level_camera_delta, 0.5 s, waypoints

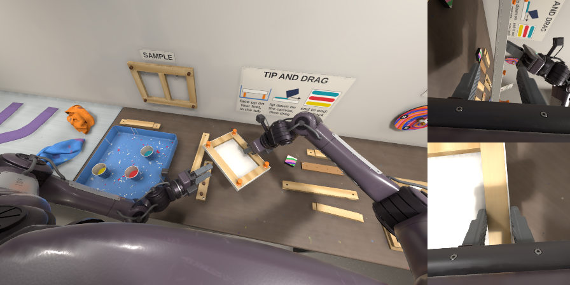R 157 629 400, -35 90 27, 82 14 56, 31. L -21 611 288, 81 14 57, 11 -99 8, 50. Base. Camera 765, 0 82 57, 100 0 0

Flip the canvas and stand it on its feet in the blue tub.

R501499500500500501469 L506500496500501500500 B500500500
